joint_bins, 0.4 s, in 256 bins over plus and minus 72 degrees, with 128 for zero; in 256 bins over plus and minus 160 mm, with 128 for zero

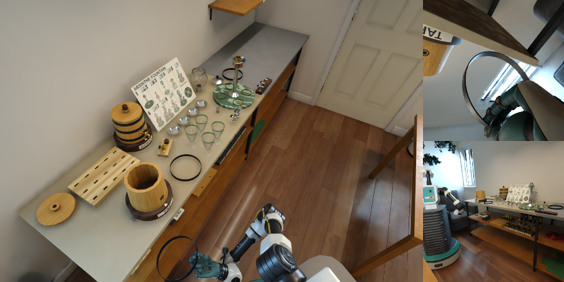R joints -35 35 108 -118 -82 -28, 250 -386 839, 17 -24 95, 87 -42 -26, 0, tips 14 39 123, 23 50 124, 6 50 123, -10 43 56, -22 42 51. Torso joints 168. Base. Camera 373 -99 1857, -34 -58 -74, -88 48 3

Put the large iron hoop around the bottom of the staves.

142 129 125 134 129 112 0 128 128 128 128 129 129 128 128 128 128 128 128 128 128 128 128 128 128 128
